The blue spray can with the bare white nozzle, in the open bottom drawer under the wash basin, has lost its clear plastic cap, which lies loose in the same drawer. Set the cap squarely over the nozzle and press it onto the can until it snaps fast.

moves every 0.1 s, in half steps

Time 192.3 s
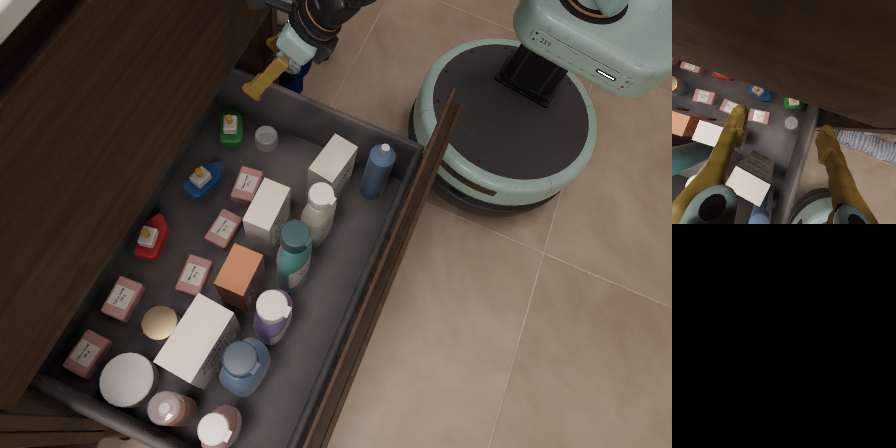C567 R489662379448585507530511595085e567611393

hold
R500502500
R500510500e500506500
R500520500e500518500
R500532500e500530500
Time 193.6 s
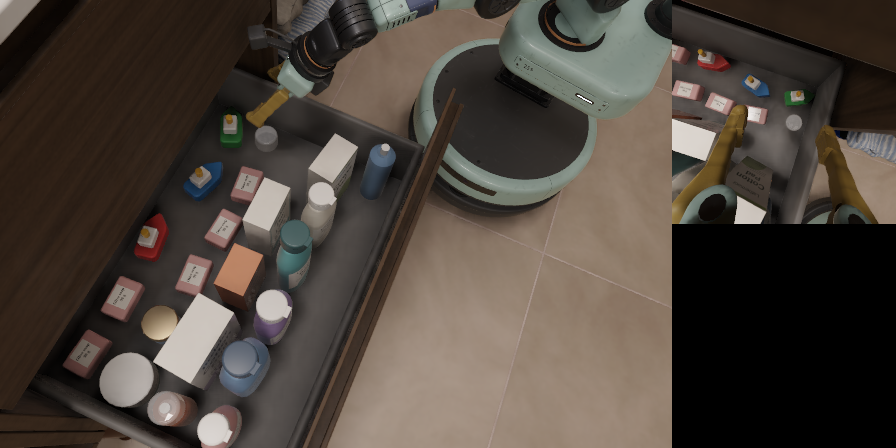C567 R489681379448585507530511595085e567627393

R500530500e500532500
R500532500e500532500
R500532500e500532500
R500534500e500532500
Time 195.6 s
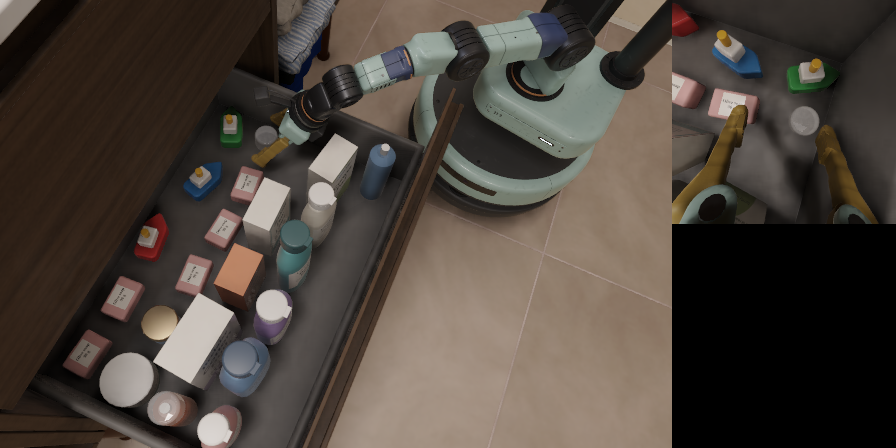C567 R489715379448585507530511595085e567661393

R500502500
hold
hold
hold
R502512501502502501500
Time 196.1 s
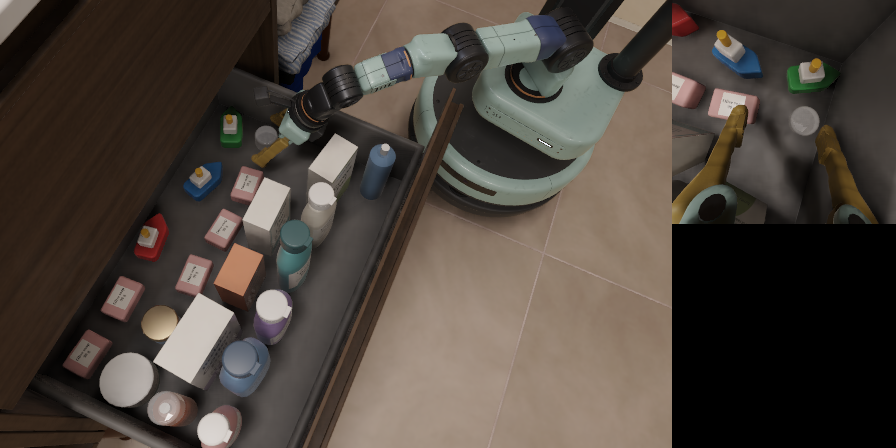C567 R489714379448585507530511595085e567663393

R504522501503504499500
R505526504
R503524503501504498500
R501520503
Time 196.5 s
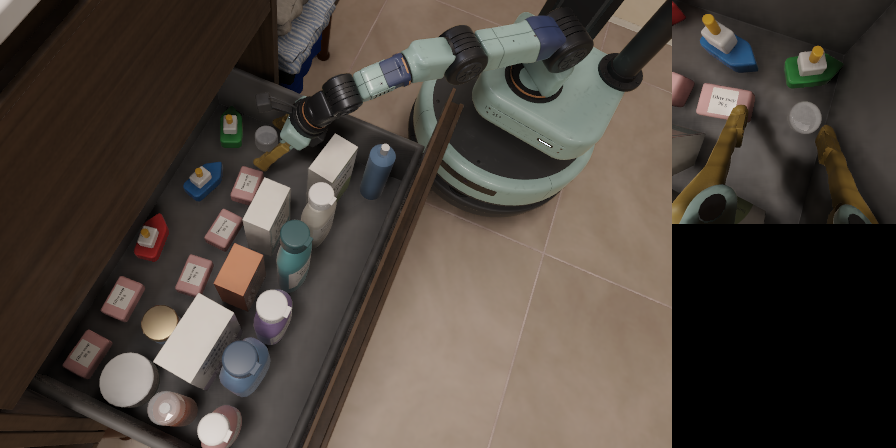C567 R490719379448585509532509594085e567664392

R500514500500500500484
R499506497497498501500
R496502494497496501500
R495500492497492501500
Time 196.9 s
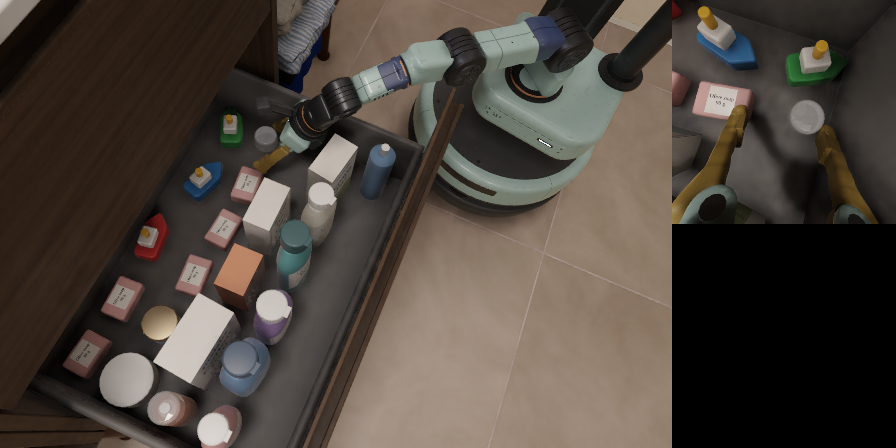C567 R489721379448585508531510594079e567665392

R495502490496492500500
R496502494
hold
hold
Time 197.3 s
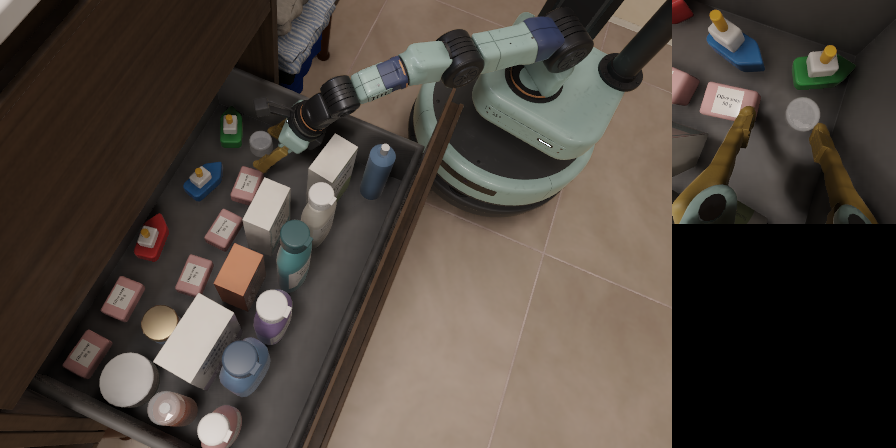C567 R488721378448585505528512595069e567666393

hold
R502506507504504501500
R500508513508508503500
R493510514506506507500
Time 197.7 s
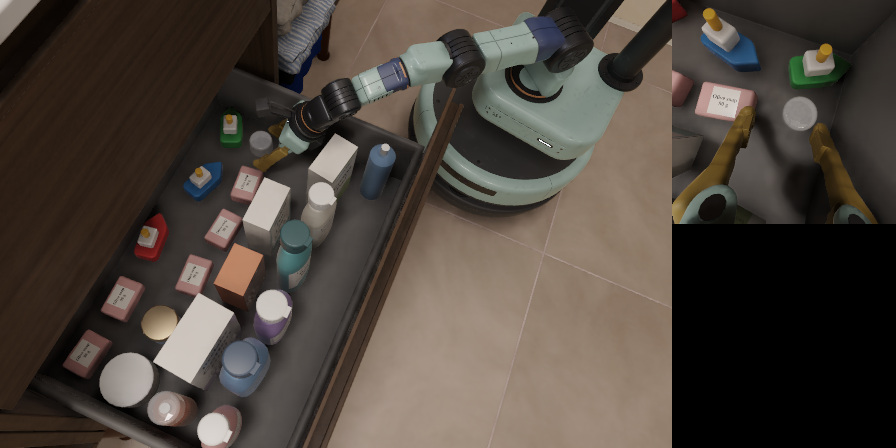C567 R488721379447584508530510595069e567666392

R486516516505502508500
R482524515507502509500
R485528512508502507500
R490532509507500505500
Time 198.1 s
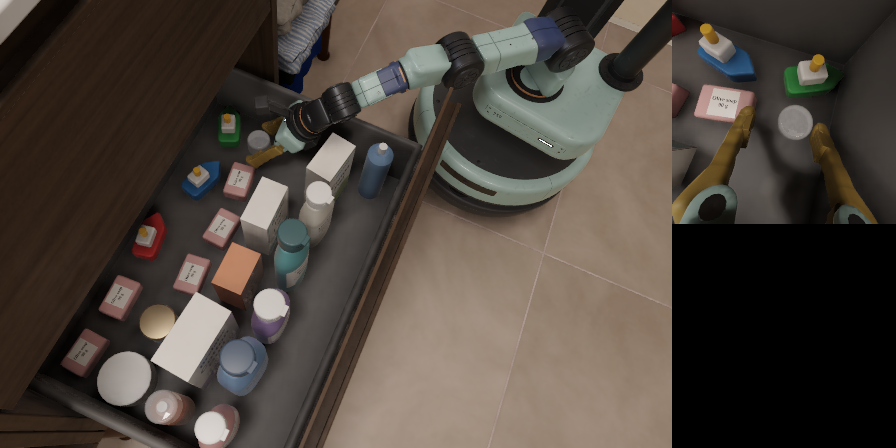C567 R484721381440579510531511595069e567668392

R497536508508500501469
hold
R507534505
hold
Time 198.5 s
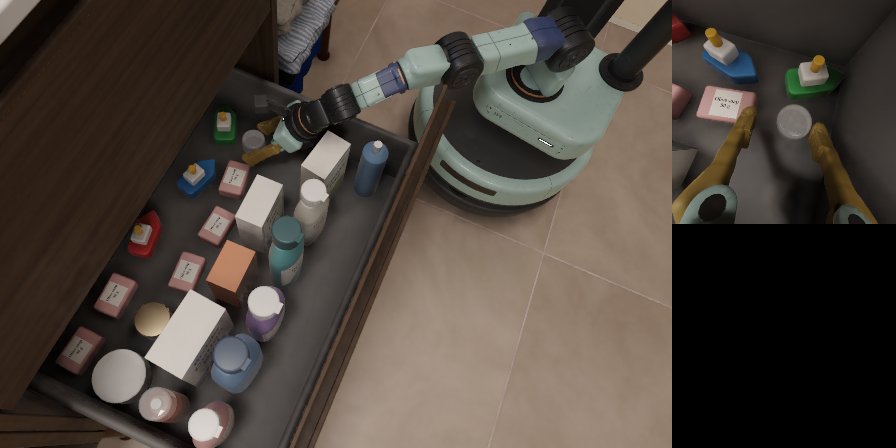C567 R483722381437577510530513594066e567668393

hold
R509528505
hold
hold
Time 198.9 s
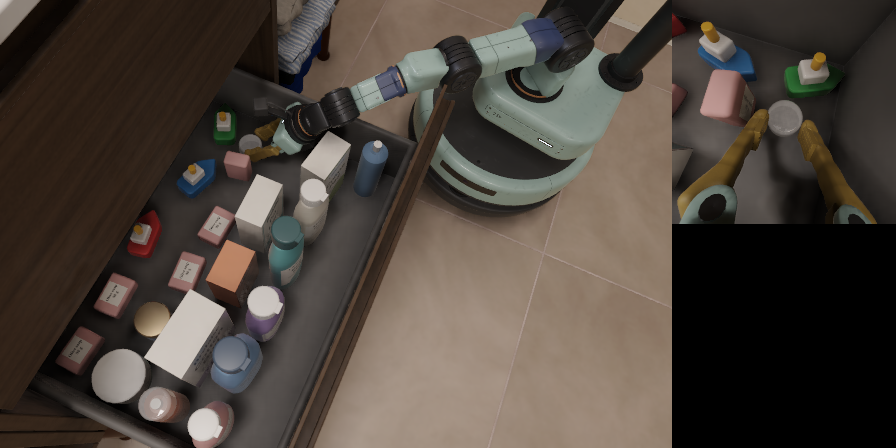C567 R483723381437577511530511595039e567670392

hold
hold
hold
hold
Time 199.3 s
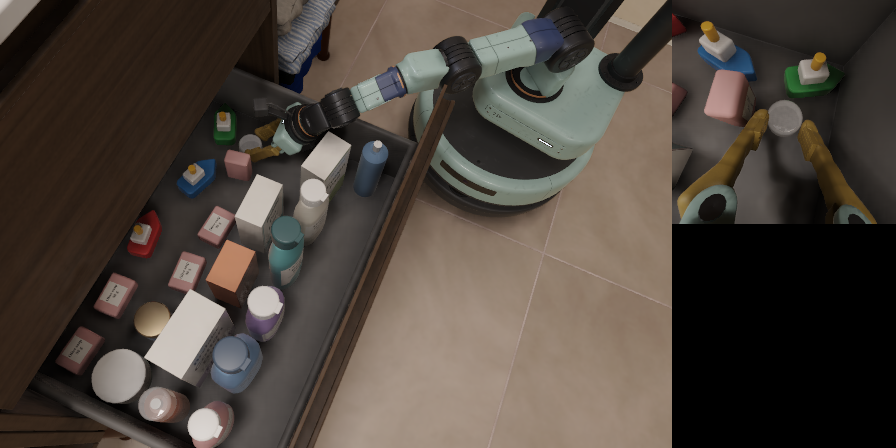C567 R483723381437577512530510595039e567670392

R508514503502500494507
R508502503
R506488502500498494500
R503476499500496496500
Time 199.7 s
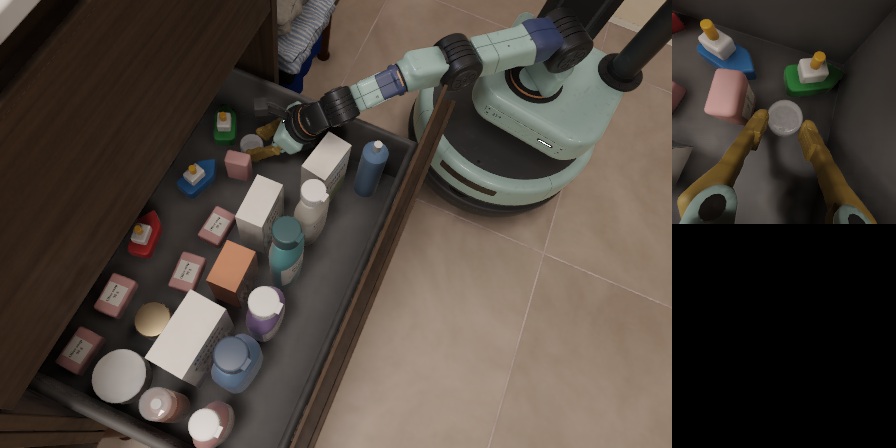C567 R483722381439578511530510595039e567667393

R498470495498496499500
R496474492497496501500
R497484490497496501500
R496492492497494501540
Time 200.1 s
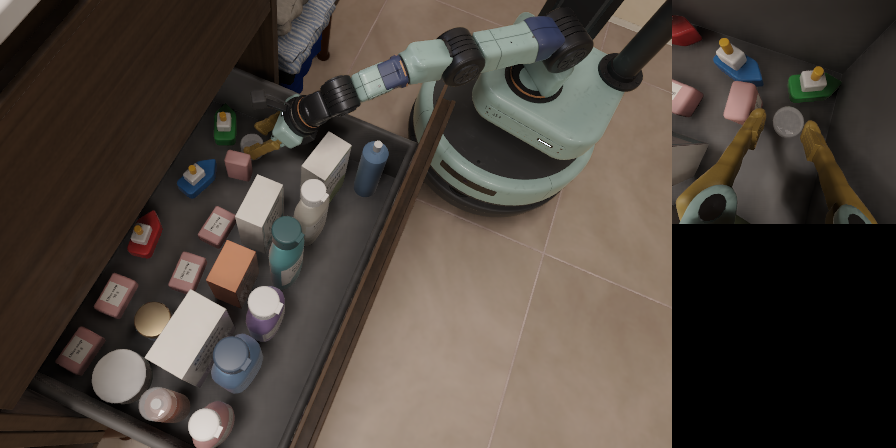C567 R483716380438578508527511596046e567665393

R498498495497496501540
R499500497500498500540
R500500500500500500500
hold
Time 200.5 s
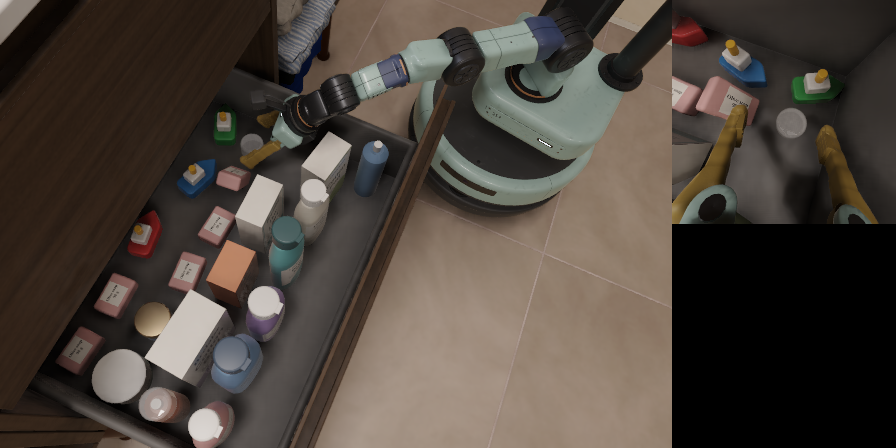C567 R483716379438578506525512596086e567665393

hold
hold
hold
hold
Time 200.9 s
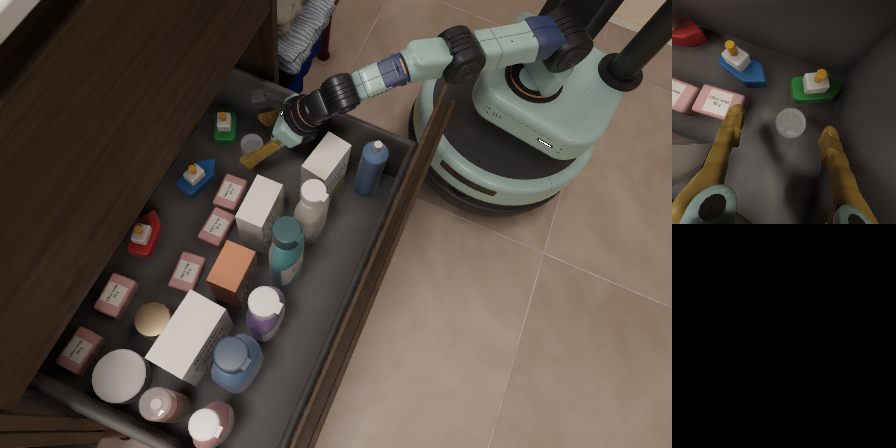C567 R483716379438578506525513596099e567664393

hold
hold
hold
R512480496498500493460
R525456490498500489460
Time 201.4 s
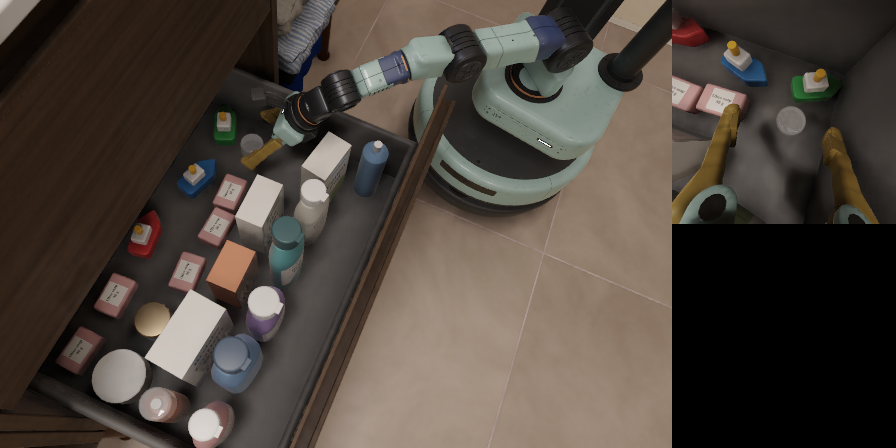C567 R484713379440580506526512596100e567663393

R535438487498500489460
R541428487499500487460
R548416490499502487462
R554414499501506485500
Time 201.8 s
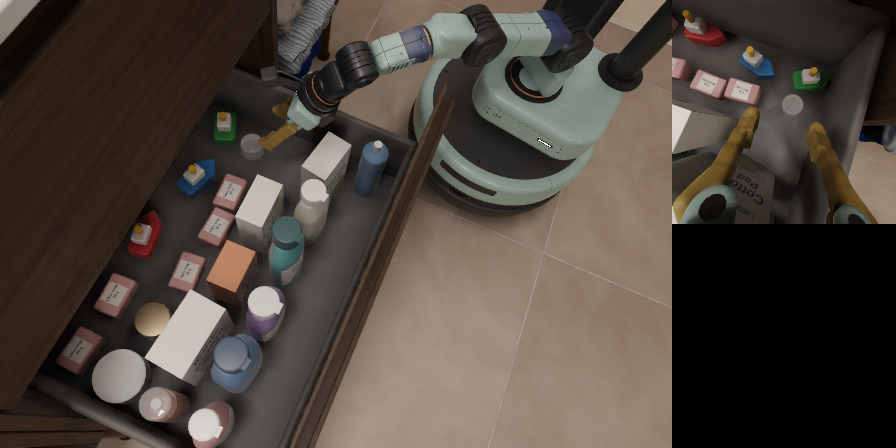C567 R493697376447585505528511595054e571652393

R550432527505510487500
R539460555509514488500
R536490571510516489500
R534512570512514492500
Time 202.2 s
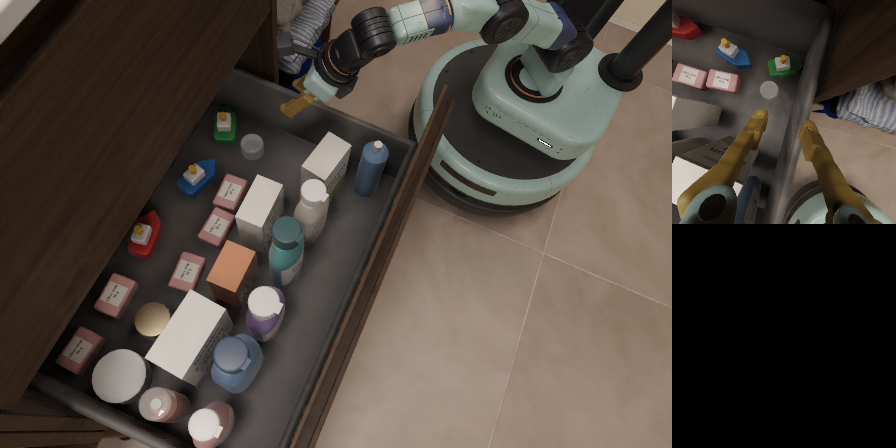C567 R502690387455588515537503593040e575642396

R524534550
R513550524503504497500
R505552508
R502542501
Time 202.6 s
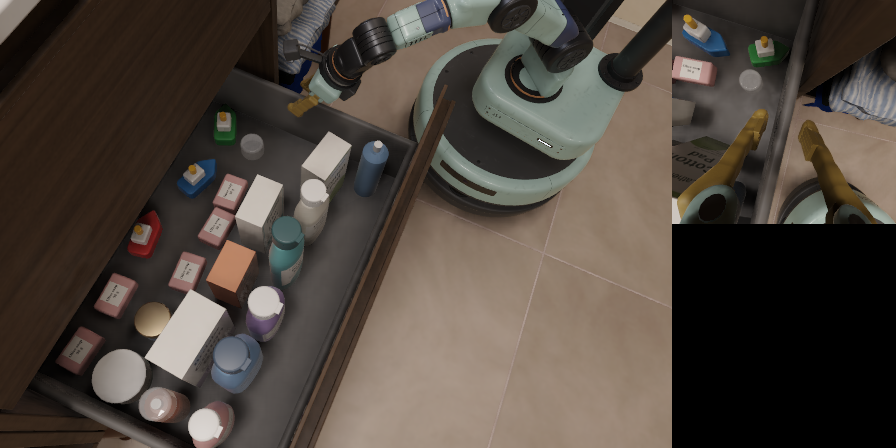C567 R504699392457588518540500592040e577639398

R502524501
hold
R500500500
R498500499500500500468
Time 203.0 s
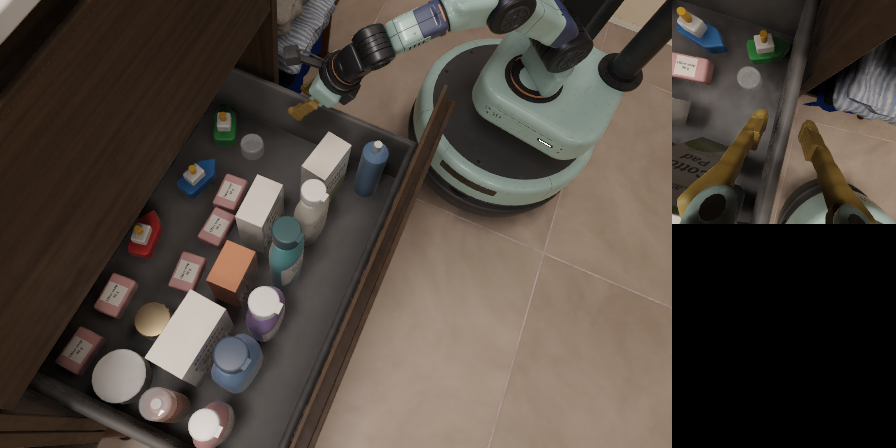C567 R504701392457588518540500592040e577639398

R500500500
hold
hold
hold
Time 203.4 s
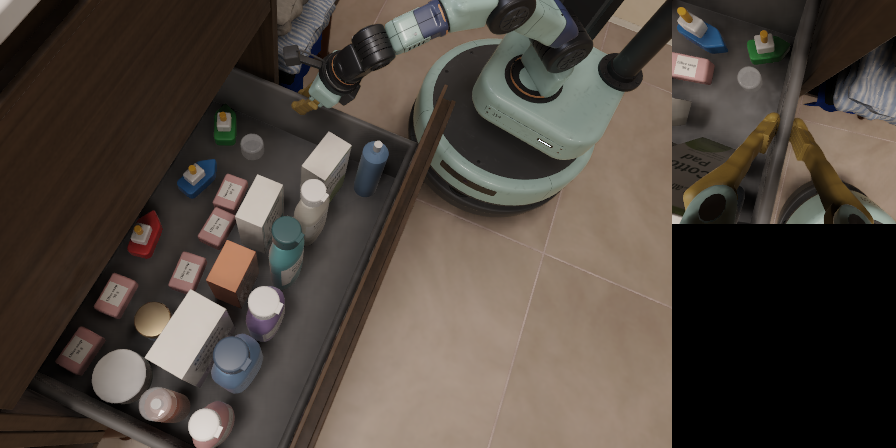C567 R504702392457588518540500592013e577639398

hold
hold
R505500498500500500495
R510500495500500500504
R515500495
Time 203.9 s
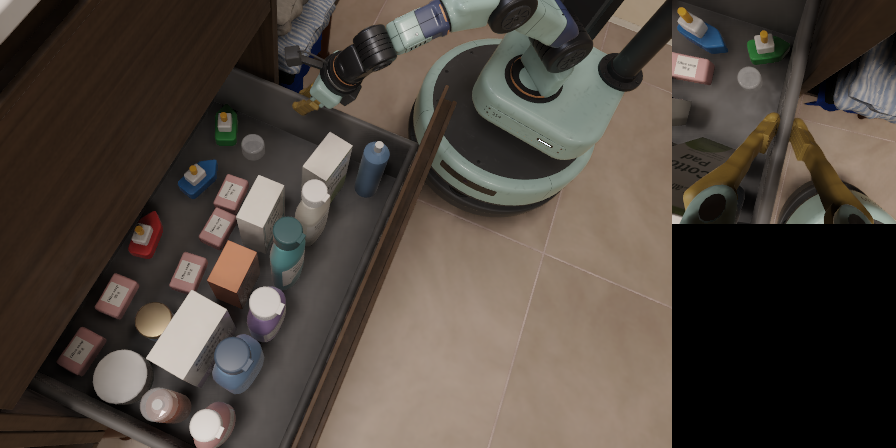C567 R505702392457588518540500592013e577638398

R517500494
R515500495
R510500497
R504500500
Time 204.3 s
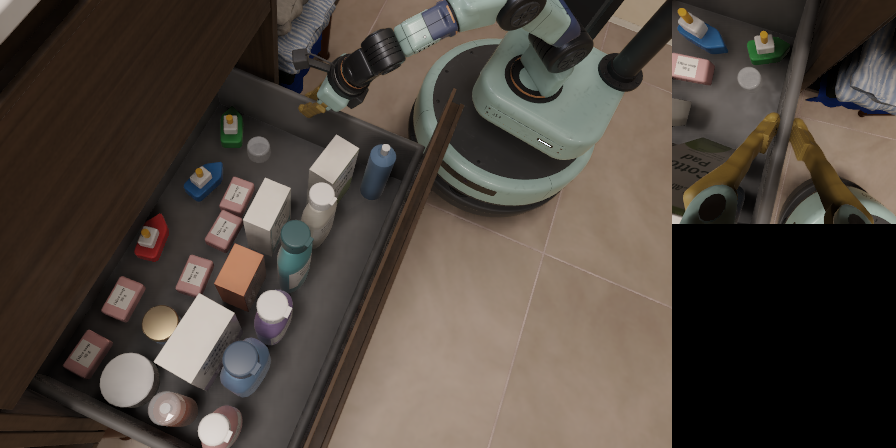C567 R507702391457588518540500592013e579636397

hold
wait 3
R503500499500500500540
R503500499500500500540
R502500501500500500540
